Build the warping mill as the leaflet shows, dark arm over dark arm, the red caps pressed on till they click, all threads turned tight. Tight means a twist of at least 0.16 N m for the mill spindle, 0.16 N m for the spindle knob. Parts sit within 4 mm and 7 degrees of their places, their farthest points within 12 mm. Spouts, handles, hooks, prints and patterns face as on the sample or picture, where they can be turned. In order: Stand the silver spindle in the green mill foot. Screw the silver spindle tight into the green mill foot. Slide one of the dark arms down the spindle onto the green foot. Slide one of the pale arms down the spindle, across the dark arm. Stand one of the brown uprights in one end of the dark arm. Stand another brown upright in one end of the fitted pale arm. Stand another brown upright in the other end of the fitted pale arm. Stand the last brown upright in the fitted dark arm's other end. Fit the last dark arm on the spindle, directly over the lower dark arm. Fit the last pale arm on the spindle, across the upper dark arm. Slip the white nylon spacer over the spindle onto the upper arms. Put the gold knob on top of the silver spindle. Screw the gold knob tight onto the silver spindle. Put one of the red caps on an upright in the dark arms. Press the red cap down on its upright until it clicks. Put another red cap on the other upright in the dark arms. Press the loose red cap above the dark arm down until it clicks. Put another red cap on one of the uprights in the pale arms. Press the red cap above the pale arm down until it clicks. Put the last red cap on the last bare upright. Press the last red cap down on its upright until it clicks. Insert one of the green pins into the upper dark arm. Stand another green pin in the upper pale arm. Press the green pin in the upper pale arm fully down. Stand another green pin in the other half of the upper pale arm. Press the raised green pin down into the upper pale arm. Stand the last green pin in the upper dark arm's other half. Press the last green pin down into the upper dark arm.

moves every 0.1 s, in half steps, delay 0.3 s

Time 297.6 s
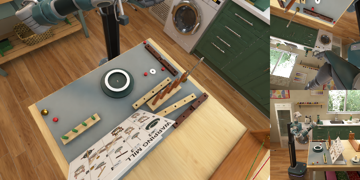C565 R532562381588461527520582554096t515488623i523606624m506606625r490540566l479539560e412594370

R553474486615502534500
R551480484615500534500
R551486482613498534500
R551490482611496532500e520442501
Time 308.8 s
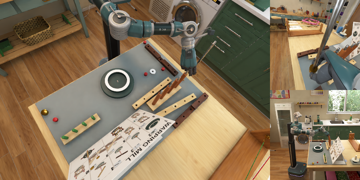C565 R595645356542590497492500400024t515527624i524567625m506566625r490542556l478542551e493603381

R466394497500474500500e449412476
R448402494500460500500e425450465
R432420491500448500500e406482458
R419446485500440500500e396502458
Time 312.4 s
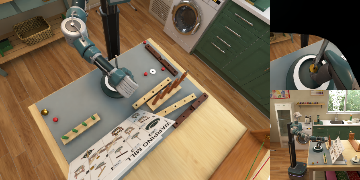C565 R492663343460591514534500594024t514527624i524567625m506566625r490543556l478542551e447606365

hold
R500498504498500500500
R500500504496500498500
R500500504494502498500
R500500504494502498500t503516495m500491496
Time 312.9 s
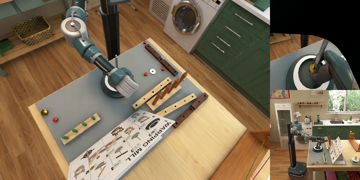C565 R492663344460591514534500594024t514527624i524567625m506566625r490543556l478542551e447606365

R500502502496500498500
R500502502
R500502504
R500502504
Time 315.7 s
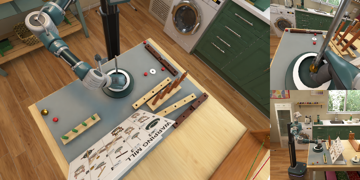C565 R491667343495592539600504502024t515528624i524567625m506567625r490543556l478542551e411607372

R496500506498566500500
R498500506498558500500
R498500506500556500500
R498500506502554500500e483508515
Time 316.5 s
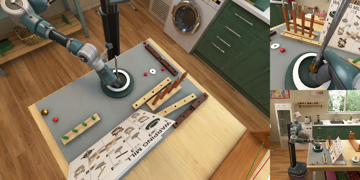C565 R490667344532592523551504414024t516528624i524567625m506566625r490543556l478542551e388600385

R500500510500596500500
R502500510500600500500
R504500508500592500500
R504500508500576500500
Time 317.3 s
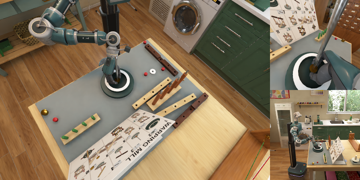C565 R491667345535591479441504420024t515527624i524566625m506566625r490543556l478542551e405619377

hold
hold
R500500502t501508498i499496499m500496499
Rt500501500i500500501m500499500
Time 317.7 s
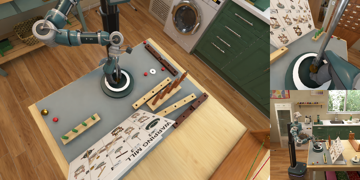C565 R491667345533592477436504423024t515527624i524566625m506566625r490543556l478542551e409620376

Rt500499500i500501500m500501500
Rt500499500i500502500m500502500
Rt500498500i500502500m500503500
Rt500498500i500503500m500503500
Rt500494500i500506500m500506500r500498504l500499501
Rr500499504l501497503
Rm500504500r500498507l501498505
hold
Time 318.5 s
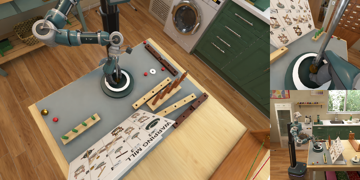C565 R491667345533592477436504423031t515524624i524569626m506569625r490543556l478542551e409620376

R502500502498486498500r500500503l500500502
R500502500498460496500r500500502l500500502
R496502498498432496500r500500502
R496500496498408498500l500500502e402450548
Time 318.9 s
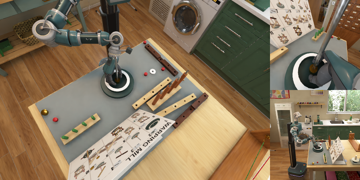C565 R491667345533592477436504423041t514519624i524575626m506574625r490541563l479539556e409620376

R498500496498400498500r500500502l500500502
R500498496498406498500e443446532
R502498498500414500500e472440511
R504494496500428498500e488444500
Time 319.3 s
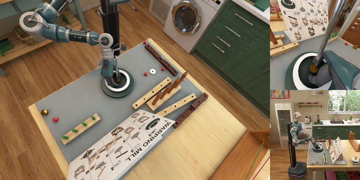C565 R491668344541591494477504403041t514518624i524575626m506575625r490541565l478539558e394614383

R504494496498440498500l501500500
R502496498498446498500
R502498498498448498500
R504498498498446500500e517500485
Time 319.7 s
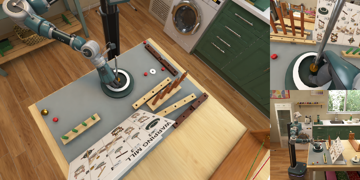C565 R491668344537591520540504408041t514518624i524575626m506575625r490541566l478539559e387602386

R506498500500442500500
R508496502500440498500
R506498504500438498500
R506498504498422500500e565520461
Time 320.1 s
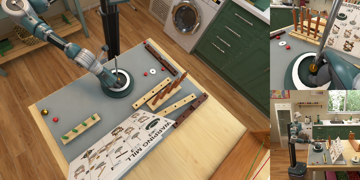C565 R490668343528591532572502431041t514518624i524575626m506575625r490541566l479539559e390600383

R508498502498402500500
R512496502500392498500
R510500506500390498500e636512451
R508500508500388500500e643502464
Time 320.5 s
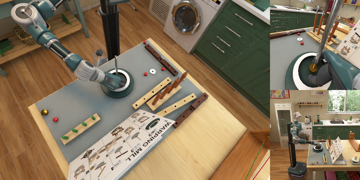C565 R490668343509591541596502473041t514518624i524575626m506575625r490541566l479539559e400605377

R506496508500390502500e643500476
R506498510500406502500e622500487
R502498508498426502500e584496497
R498498504498456502500e550496500
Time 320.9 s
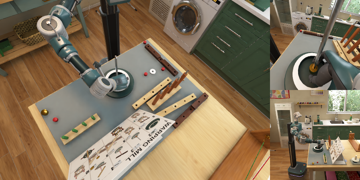C565 R491668343478591536585500552041t514518624i524575626m506575625r490541566l479539559e427608367

hold
hold
hold
R502500504500500500500
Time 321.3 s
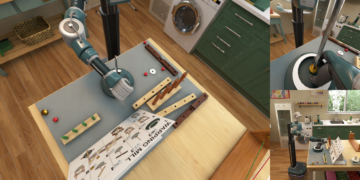C565 R492667344463591519546500589041t514518624i524575626m506575625r490541566l479539559e445607365

hold
Rt501505500i500494500m500495500
hold
Ri500494500m500495500
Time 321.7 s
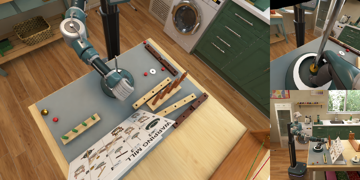C565 R491667343462591519545500589041t514518624i524575626m506575625r490541566l479539559e446607366

Rt500504500i500494500m500495500
Rt500504500i500494500m500495500
Ri500499500m500495500
Rt500501500i499497499m500499499
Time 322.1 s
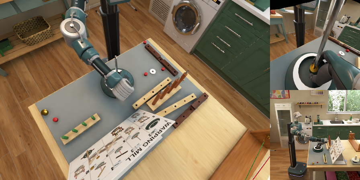C565 R491668343462591519545500589032t515523624i524569626m506570625r490541566l479539559e446607366

Rt500508498i499494498m500496498r500500498l500500499
Rt501514496i499490497m500494497r500500497l500500497
Rt501516496i499490497m500492497
R500498502500512500500i498489497m500492497r500500497l501500497
R498498500500536500500r500500497
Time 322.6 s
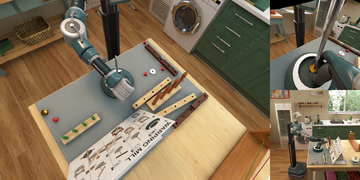C565 R492668344462591519545500589026t515526624i524566626m506567625r490541565l479539559e446607366

R496500500498564500500l501501498
R494500500498588500500r500500497l500500498e400502506
R492500500500602500500
R492500500500606498500t503515496r500500497l500500498
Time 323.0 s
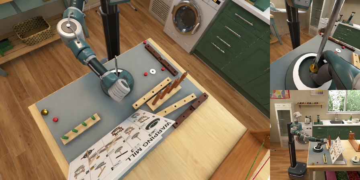C565 R491668344466591526561500580024t515527624i524566625m506566625r490541562l479539555e442608366

R492500502500608498500e369492541
R492500504500608500500
R492500506500600498500r500501498l500501499
R494500506500582498500e424474543
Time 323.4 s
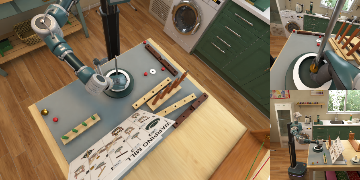C565 R491668344492591541598500517024t514527624i524566625m506566625r490540559l479540553e417608370

R496500506500570500500
R496500506500564500500r499501499l500501499
R496500508500558500500
R498500508500550500500
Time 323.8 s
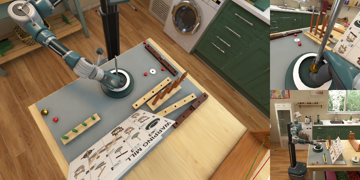C565 R491668344520591537587500452024t515527624i524566626m506567625r490541557l479541552e395603380

R500500510500546500500
R500500510500546500500e485520515
R500502510500554500500e489544514
R500502510500564500500e498556510
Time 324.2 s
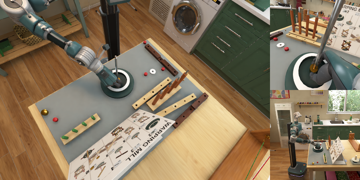C565 R491667344534591526561500421024t515527624i524566626m506567625r490542556l478541551e389598384

R500500510500570500500e510556502
R502502510500580500500t504514496r500501500
R504500512500596500500
R504500512500594500500
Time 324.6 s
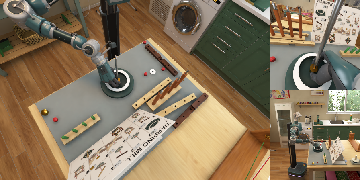C565 R491667345542590510523500403024t514527624i524566626m506567625r490542556l478541551e386605387

R506500510500578502500e581544461
R506498508500552502500e561524472
hold
hold
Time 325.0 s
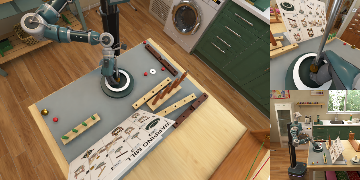C565 R491668345540590483459501409024t515527624i524566626m506567625r490543556l478541551e398617381

hold
Rt503510498i499492498m500494498
Rt501503500i500498500m500498500
Rt500499500i500501500m500501500
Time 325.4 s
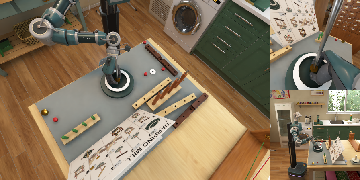C565 R491668345536590477445500416024t515527624i524566626m506567625r490543556l478541551e405620377

Rt500499500i500501500m500501500
Rt500498500i500502500m500502500
R502500504t500497500i500502500m500502500
Rt500494500i499508499m500506499r500499502l500499501
Ri499506499m500506499l500499503
Rm500505500r500498506
Rm500501501r500499504l501499506
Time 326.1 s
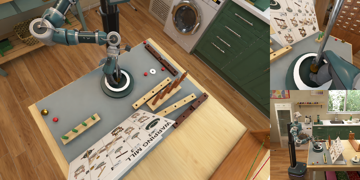C565 R491667345536590477445500416030t514525624i524569626m506570625r490543556l478541551e406620377

R498500502500496500500l501500504
R498500500500472500500r500500502l500500503
R496500496500444500500r500500502l500500502
R494498496500418500500r500500502
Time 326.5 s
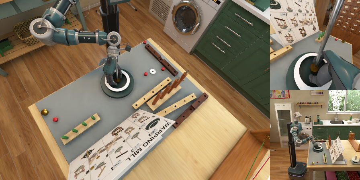C565 R491668345536591477445500416041t514520624i523575625m506576625r490541561l478540555e406620377

R498498496500404500500r500500502
R500496496500410500500r500500502e445444530
R502496496500422500500l501499501e470438511
R504496496500430498500r500500501e490440498
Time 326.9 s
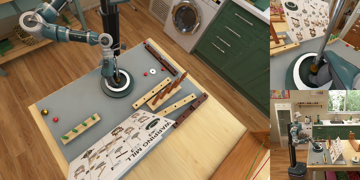C565 R491668345541591492480501402041t514519624i523575625m506575625r490541563l478540558e394615383

R502496496498440498500
R502496496498448498500e506472492
R502498500500452500500
R504498498498454500500
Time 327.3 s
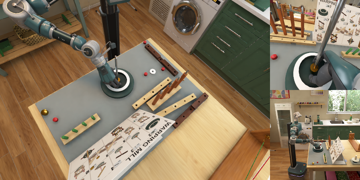C565 R491668345538591518540501408041t514519624i523575625m506575625r490541565l479539559e387603386

R504500500500448500500
R504498502500440500500
R506496502500436500500
R508496502500430500500e555518466
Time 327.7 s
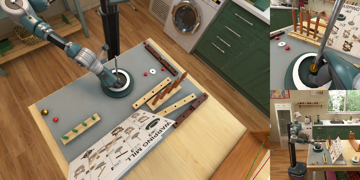C565 R491668344530591529570500428041t514519624i523575625m506575625r490541566l479539560e389599384

R510498502500412500500e580520457
R510498504500398500500e612524448
R510498506500394500500e630516449
R510498506500394500500e639506459
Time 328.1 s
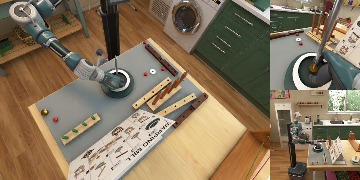C565 R491668343513591540595501468041t514519624i523575625m506575625r490541566l479539560e398604378

R508498508498394500500e641506469
R506498508498400502500e629502483
R504498508498416502500e604496492
R500498506498440502500
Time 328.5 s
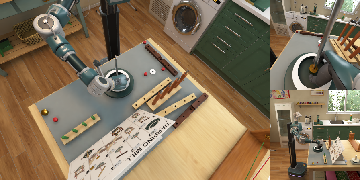C565 R492668343482591538590499543041t514519624i523575625m506575625r490541566l479539560e424607368

R498498504498470502500
R498500504500490502500
R500500502
hold
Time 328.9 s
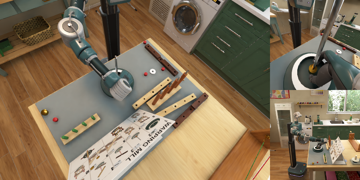C565 R492668344464591521549500587041t514519624i523575625m506575625r490541566l479539560e444606365

hold
hold
hold
hold
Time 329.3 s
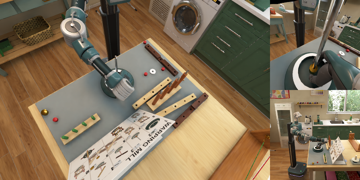C565 R492668344462591519545500589041t514519624i523575625m506575625r490541566l479539560e446607365

R502498504
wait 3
Rt501503501i500496501m500495500
Rt501504501i500496501
Rt501504500i500495500m500495500
Rt500505500i500493500m500495500
Rt500505500i500493500m500495500
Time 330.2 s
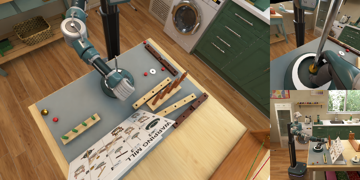C565 R492668344462591519545500589037t515521624i523574626m506573626r490541566l479539560e446606365

Rt500499500i500494500m500494500
Ri500498500m500494500
Rt500504499i500496499m500499499
Rt501513497i500493498m500498498r500500499l500500499
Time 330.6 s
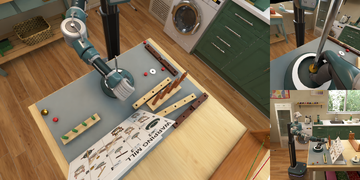C565 R492668344462591519545500589027t515524625i524567626m506566626r490541566l479539560e446606365

Rt501516496i499491497m500495497r500500497l500500497
R500500502498510500500t501514497m500494498l501500497
R498498502498534500500r500500497
R496498498500562500500i498491498r500500497l501501497
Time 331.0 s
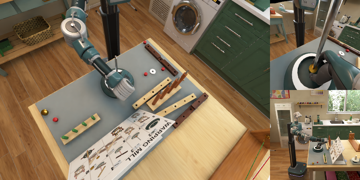C565 R492668344462591519545500589025t515525624i524566626m506565625r490541565l479539559e446606365

R494500496500586498500t503514497e404504508
R492500496500600498500t503516496i498490497m499493497r500500497l500500498
R490500498500606500500t503518496i499489497r500501497l500500498
R490500500500606500500m500492497l500500498e367492541
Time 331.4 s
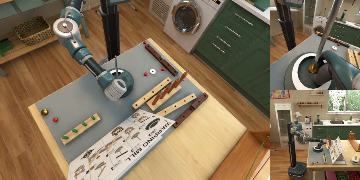C565 R492668343470591530571500570024t514525624i524565626m506564625r490540561l479539555e439607366

R490500502500606498500m500492497r500501498l500501498e372480551
R490500504500602498500r500501498
R492500506500586500500
R494500506498570500500e447470532
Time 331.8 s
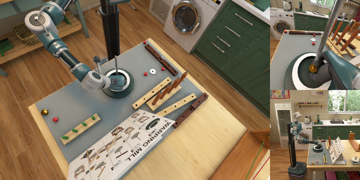C565 R491668343500591542600500500024t514526624i525565626m506565625r490541558l479540553e411607372

R496500506498564500500t505517495i497488496r499501499l500501499
R496500506500556500500
R496500506500548498500
R498500508500546500500
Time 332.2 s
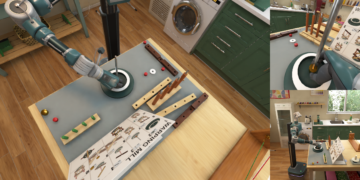C565 R490668343524591534582500442024t514526624i525566626m506565625r490542557l479540552e393601381

R498500508502546500500
R500500510502548500500e485540517
R500500510500558500500e491558514
R498500510500566500500e500558508
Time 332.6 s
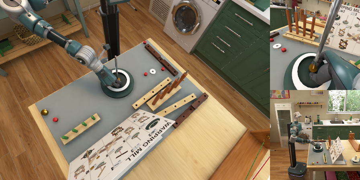C565 R490668344535591523556499417024t515526624i524566626m506565625r490543556l478541551e388596384

R500500510500574500500e518552493
R502500512500588500500e547548472
R502500512500596500500e572548457
R504500510500586500500e580544457
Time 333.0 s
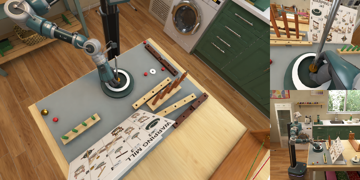C565 R490668344542590506515500401024t515526624i524566626m506565625r490543556l478541551e386606387

R504498508500564500500
R502498506500534500500
hold
hold
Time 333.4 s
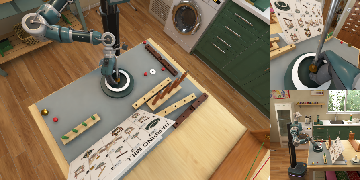C565 R490668345538590480454500411024t515526624i524566626m506565625r490543556l478541551e400616380

Rt503515496i498488497m500493498
Rt501507499i499495499m500497499
Rt499500500i500501500m500501500
Rt500499500
Rt500499500i500502500m500502500
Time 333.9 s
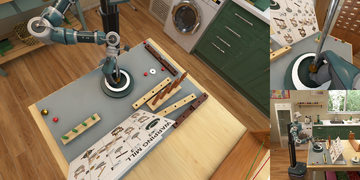C565 R490668345536590476446500416025t515525624i524566626m506565625r490543556l478541551e404618378

Rt500498500i500502500m500503500
Rt500496500i500504500m500504500
Rt500493500i500507499m500508500r500500503l500500503
Rt500496500r500499504l500499503
Rr500498507l501498506
Ri500501500r500499504l500499503
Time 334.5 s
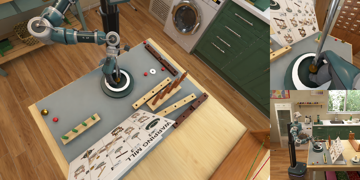C565 R490668345536590476446500416033t515522624i524571626m506569625r490543556l478541551e405618378

R502500502500482500500r500501503l500500503
R502500500500456502500r500500502l500500502
R500498496500428502500i500499500r500500502
R500498496502406500500e418450545
